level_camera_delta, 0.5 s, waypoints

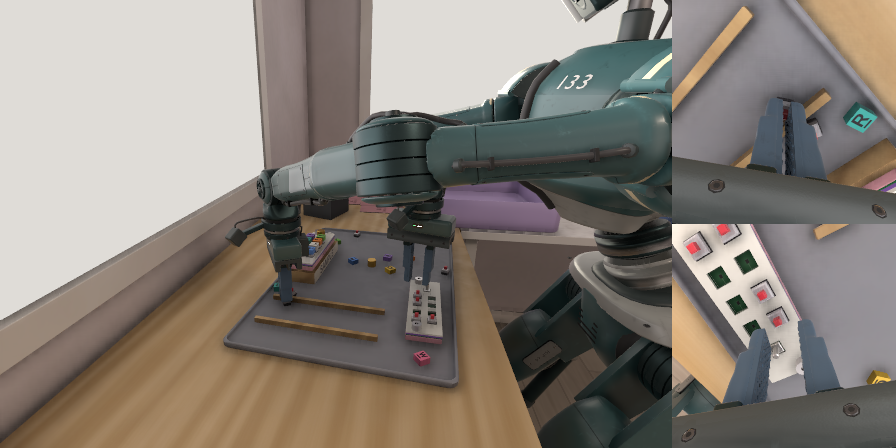R 151 325 629, -1 100 0, -89 0 46, 24. L -97 360 628, 0 100 0, -30 0 96, 5. Base. Camera 390, 0 33 94, 100 0 0

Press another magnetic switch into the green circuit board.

R513483621500610500500 L520481496500490500495 B500500500
